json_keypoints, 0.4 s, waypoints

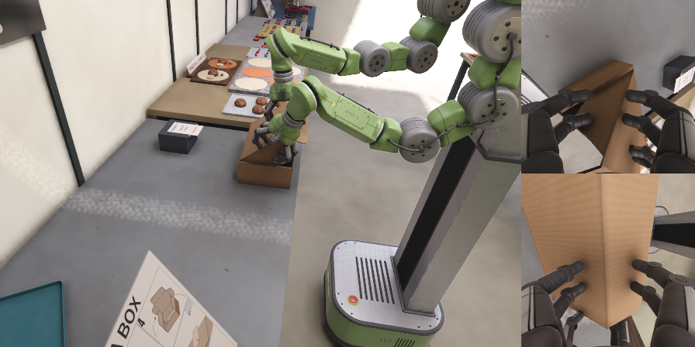R 508 13 182, -17 0 -98, -98 -1 17, 66, tips 18 -40 142, 18 41 143, -18 41 143, -18 -42 143. L 551 128 139, 37 -26 -89, 83 -35 44, 41, tips 19 29 131, 18 -29 131, -18 -30 131, -18 28 130. Base. Camera 490 1027 697, 7 -81 -58, -99 -14 7
{"right": {"points": [528.6, 13.4, 300.4, 550.0, 13.8, 174.8, 465.5, 12.9, 189.7], "thumb": [18.0, -40.4, 142.4], "index": [18.4, 41.4, 142.6], "middle": [-18.4, 40.8, 142.6], "ring": [-18.4, -41.6, 142.6]}, "left": {"points": [506.3, 159.5, 246.0, 576.0, 117.8, 152.5, 525.3, 139.0, 125.3], "thumb": [18.9, 28.7, 130.8], "index": [18.4, -28.6, 130.9], "middle": [-18.4, -29.6, 130.5], "ring": [-18.4, 27.7, 130.1]}, "base": [0.0, 0.0, 0.000]}

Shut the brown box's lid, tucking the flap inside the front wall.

{"right": {"points": [528.4, 13.2, 300.1, 549.8, 13.8, 174.5, 465.4, 12.9, 189.4], "index": [18.4, 41.1, 142.4], "middle": [-18.4, 40.7, 142.7], "ring": [-18.4, -41.1, 142.7]}, "left": {"points": [509.6, 161.8, 245.8, 577.5, 122.1, 150.1, 524.9, 140.1, 124.8], "thumb": [18.9, 28.2, 130.6], "index": [18.4, -28.2, 130.8], "middle": [-18.4, -26.6, 130.5], "ring": [-18.4, 26.6, 130.2]}, "base": [0.1, 0.1, 0.000]}
